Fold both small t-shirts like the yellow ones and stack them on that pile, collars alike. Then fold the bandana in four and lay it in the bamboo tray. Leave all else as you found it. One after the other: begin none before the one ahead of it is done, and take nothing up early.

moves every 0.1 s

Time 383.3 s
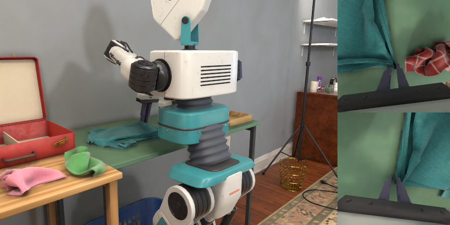C513 R464608663481598510427493432018e552534652 L509607613513598512572482567018e446507564

R505496505 L502494501
R505497505 L502494501
R504497504500500500503 L502494501
R502498503
hold
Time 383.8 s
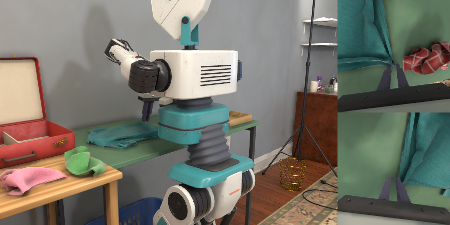C513 R467606666481598510427493432018e554534652 L510604613513598512572482567018e446506564

L500500500
hold
hold
hold
R499489499500503501500 L499491499500502501504
R498478499500505501503 L499482498500505502506
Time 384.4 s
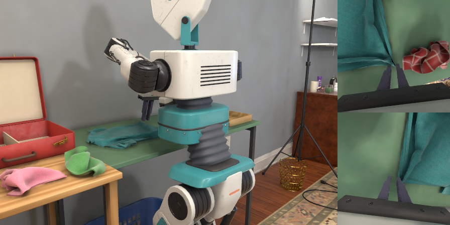C513 R466603666480597511425492434021e554533653 L509601613512599512574483565018e446505564

R498474499500506501500 L498479496500506502500
R496476497499506501505 L497480494500506502508
R495479497499506501500 L495482494499506502500
R493480497499507502506 L494484493499507502500
R491483495498510502500 L492484491500511502500
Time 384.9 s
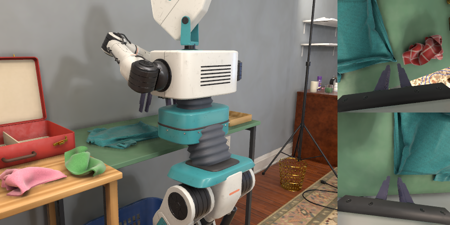C513 R464591664479597512418489444027e553528653 L507591610510599510583486555026e444500561

R488484492497514504500 L489485488500515502500
R483485488496516505500 L486485483500516502500
R480485485496516504500 L482485480500516503503
R477486483496516504500 L479486478500517503500
R475487481496516505503 L477487476499517502500
